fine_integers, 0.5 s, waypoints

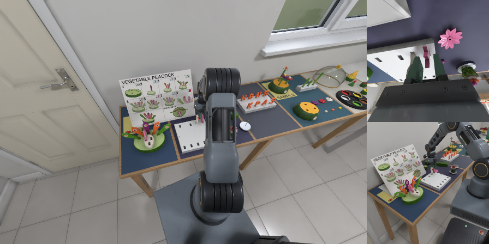R 492 -204 836, -16 2 -99, -14 -99 0, 27. Base. Head -24 52. Camera 10 136 1496, 57 -25 -78, -40 -92 0
49206,-20434,83558,-31112,2150,2524,2663,0,0,0,-4105,8999

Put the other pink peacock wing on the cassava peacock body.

49083,-20381,82829,-31113,2151,2514,763,8,0,4,-4078,8988
